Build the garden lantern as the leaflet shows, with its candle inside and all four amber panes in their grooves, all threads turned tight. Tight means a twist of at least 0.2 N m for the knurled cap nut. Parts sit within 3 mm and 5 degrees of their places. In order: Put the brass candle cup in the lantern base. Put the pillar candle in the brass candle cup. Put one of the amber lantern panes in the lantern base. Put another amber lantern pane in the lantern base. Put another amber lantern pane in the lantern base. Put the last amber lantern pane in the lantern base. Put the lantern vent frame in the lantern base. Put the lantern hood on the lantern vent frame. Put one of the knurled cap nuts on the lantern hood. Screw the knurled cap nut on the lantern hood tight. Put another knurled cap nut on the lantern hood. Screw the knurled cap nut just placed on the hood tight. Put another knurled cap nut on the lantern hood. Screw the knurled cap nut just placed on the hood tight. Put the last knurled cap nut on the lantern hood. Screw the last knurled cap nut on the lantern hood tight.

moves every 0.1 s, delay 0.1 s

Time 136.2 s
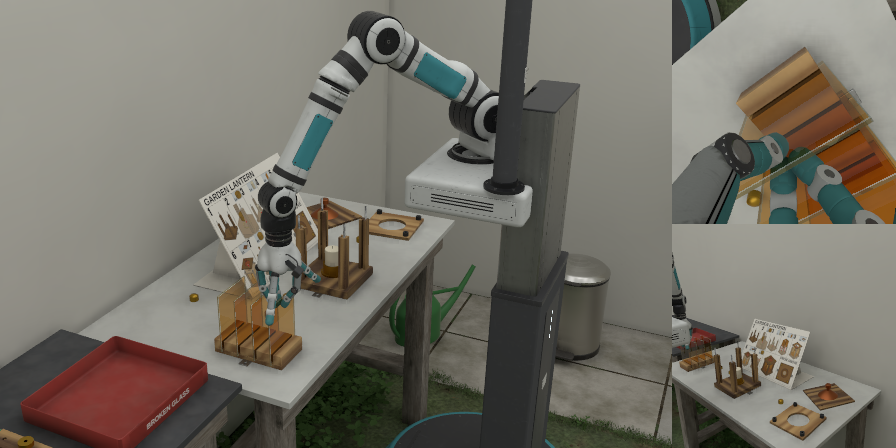C524 R465723658500600500410500544004t500491648i613463629m507508649r494508650l389464631e520579686

Rt500517489i493503506m490488489r510488488l505502505
Ri494502505l507502506
Rt500516490i494502505m490488491r510487490l507502506
Ri494502505l506502504
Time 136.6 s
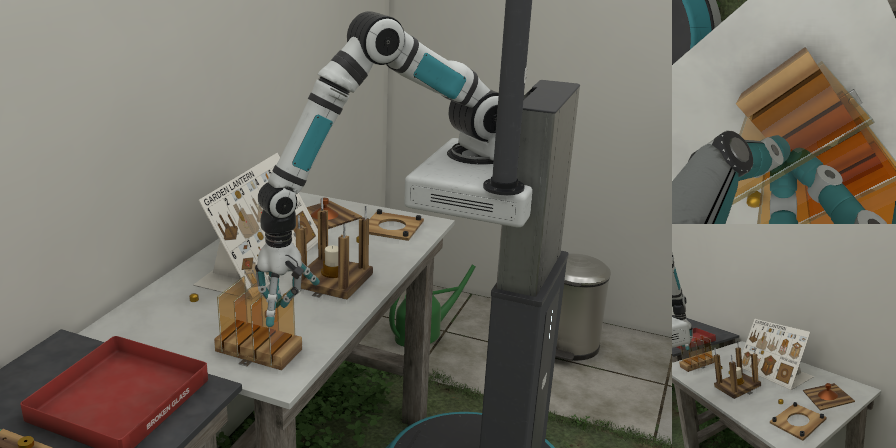C524 R465724658500600500410500544001t500493646i606466635m506507647r494507647l394466636e520579686

Ri494502505l504501503
Ri494502504m490487490l504501502
Ri497501502l505501503
Rl503501502
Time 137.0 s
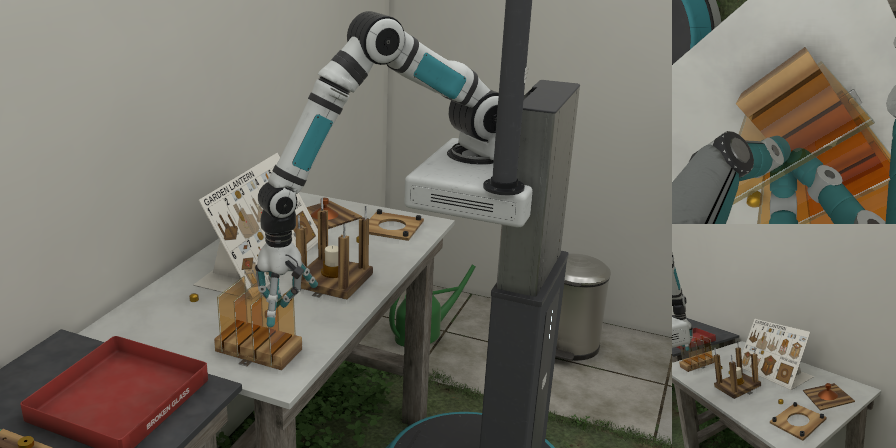C524 R465724658500600500410500544001t500493646i599468641m506507647r494507647l402468641e520579686

Ri497501501l504502503
R502498500
Ri497501502l502501501
Ri495502503r510488491l499499499
hold
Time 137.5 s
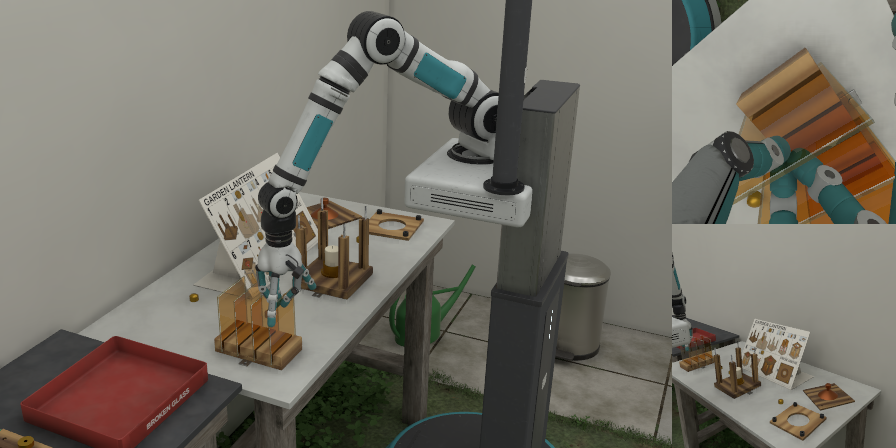C524 R465724658500600500410500545001t500493646i596469642m506507647r494507647l405470643e520579686

Ri497501501l501500500
R501496501i498500501
R501485501
R502472501i497501501l503501501
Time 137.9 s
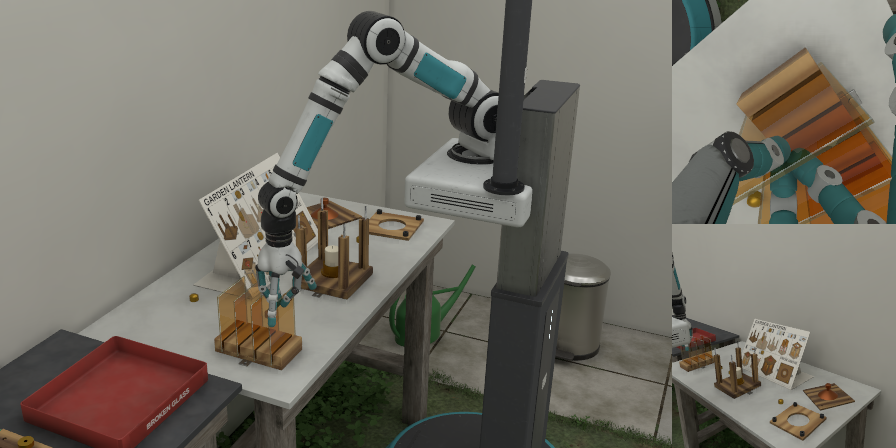C524 R465723658500600500410500544002t500493646i592470644m506507647r494508647l406469643e520578686

R505460506i498501500l503501502
R508455514m489487490l504501502
R512460526
R516467536
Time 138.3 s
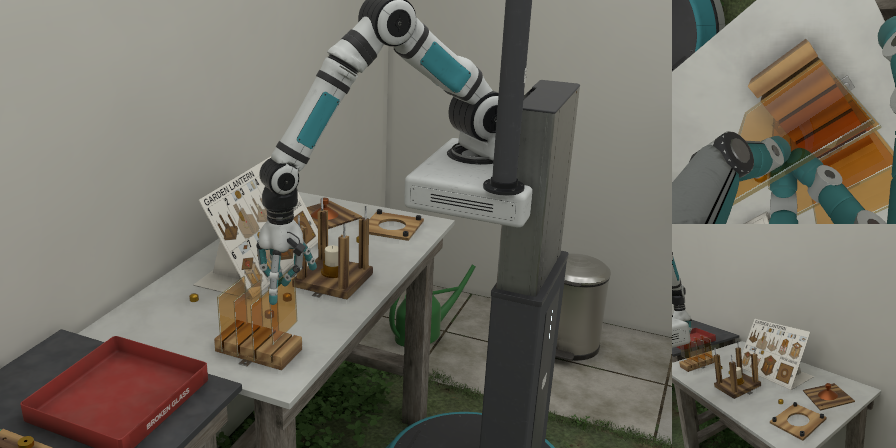C524 R467708660499600500410499544001t500493646i589471645m506507647r494508647l409470644e527568691

R518471541
R519471541
R519470541
R519470541
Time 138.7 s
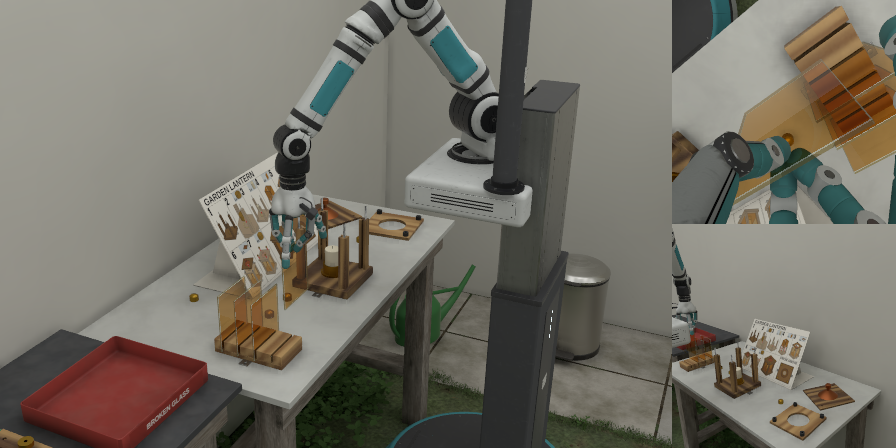C524 R474695677499600499410499545001t500493646i590471644m506508647r494508648l410471645e538556702

R519471541
R519471541
R519470541501500499500
R519470542
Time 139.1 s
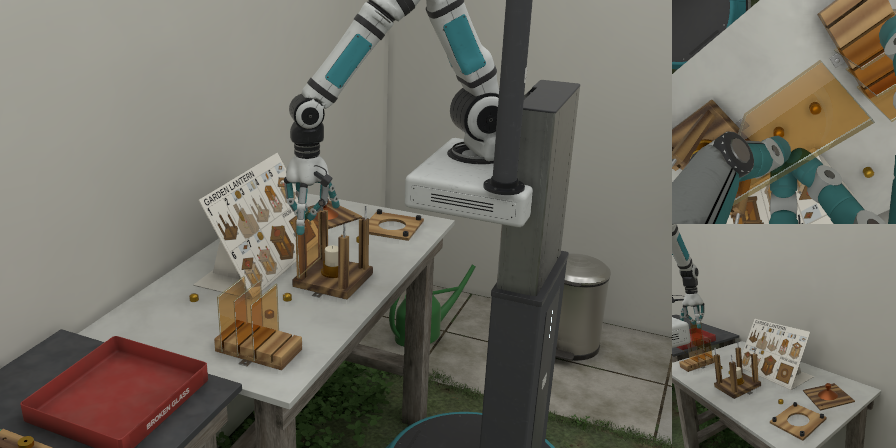C524 R482683694499600499410500545001t500493646i590471644m506508647r494508648l410471645e552548712

R519471542
R519472542
R520477544
R520482546
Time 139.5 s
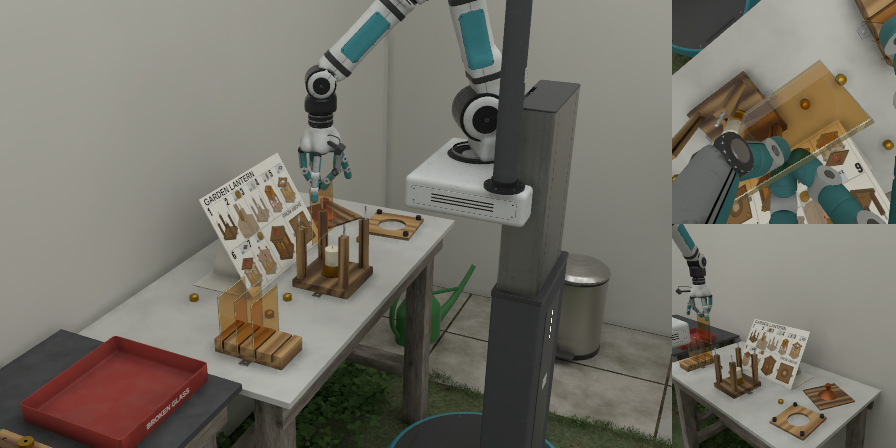C524 R489671712499600499410500545001t500493646i590471644m506508647r494508648l410471645e568543718

R521487548
R521489548i499500501m489487489r509489492
R521491549
R521495547
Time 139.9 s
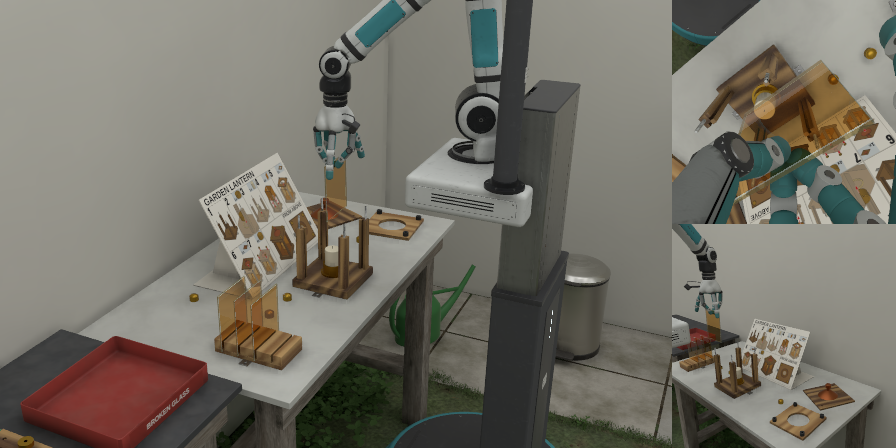C524 R498665732499600499410500545001t500493646i590471644m506508647r494508648l410471645e580542720

R517512538
R511528527
R505533514
R502529505
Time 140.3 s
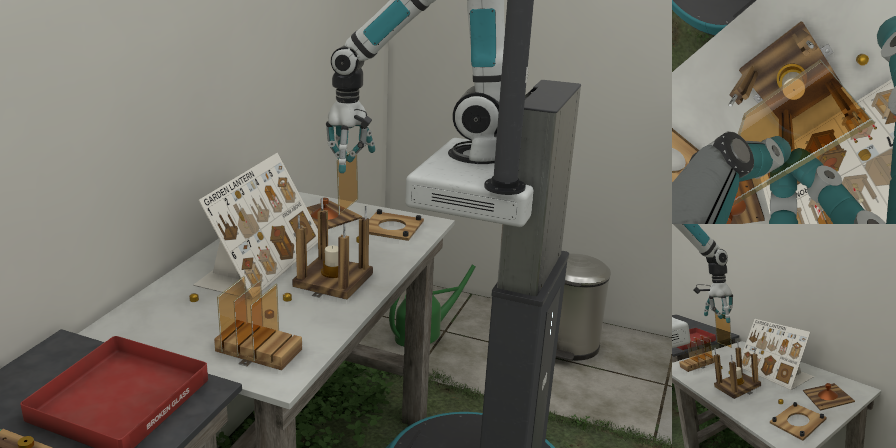C524 R505669748500600499411500545001t500493646i589471645m506508647r494508648l410471645e579542721

R501519501
R501510500
R501505500
R501503501
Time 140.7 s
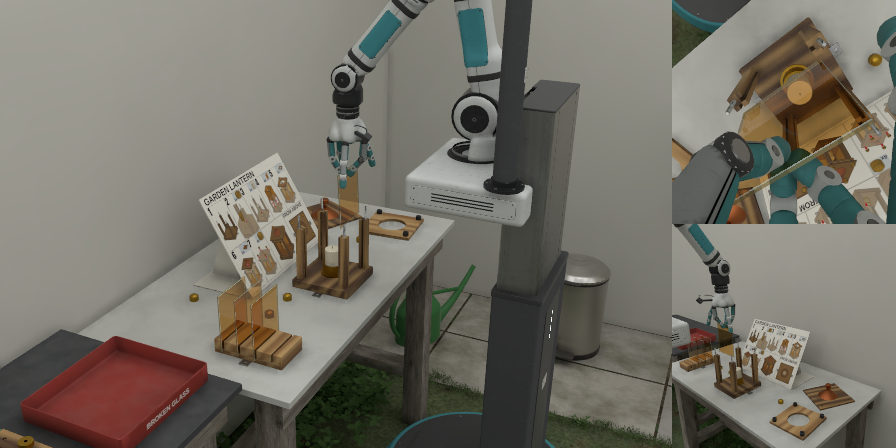C524 R505679749500600500410500545002t500493646i589471645m506508647r494508648l410471645e571543724

R501501501
hold
hold
hold
